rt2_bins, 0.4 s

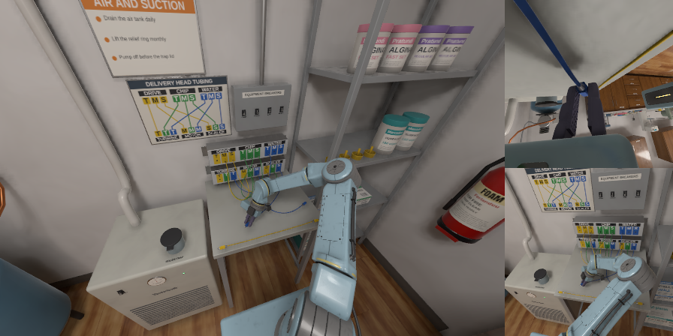R 499 32 40, -27 46 -84, -85 -52 -1, 13. Camera 24 160 734, 77 -23 -59, -29 -96 0

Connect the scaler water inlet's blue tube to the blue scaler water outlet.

0 163 88 180 122 119 57 253
